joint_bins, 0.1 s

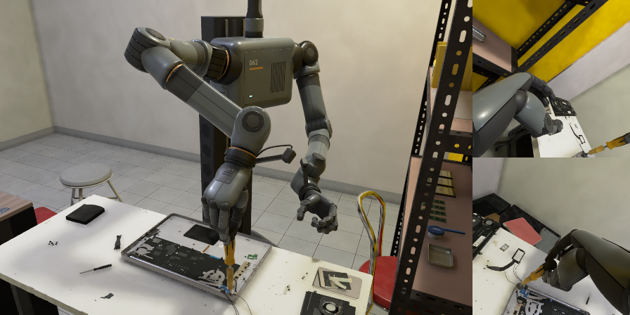R joints 84 88 -106 102 58 -72 115, 583 -509 171, 2 -5 -100, 32 -95 5, 6, tips 17 30 123, 25 62 124, 6 45 63, -14 43 56. L joints 23 3 -48 81 132 21 -19, 560 -226 82, 32 -95 -4, -94 -32 9, 40, tips 16 -18 123, 26 -75 124, 6 -75 124, -13 -40 67. Torso joints 607. Camera 1070 -866 582, -73 57 -38, 61 79 1

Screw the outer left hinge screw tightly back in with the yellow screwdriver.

128 124 129 124 133 120 135 0 128 128 128 128 128 128 128 128 128 128 128 128 128 128 128 128 128 128 128 107 128 128 128 128 128 128 128 128 128 128 128 128 128
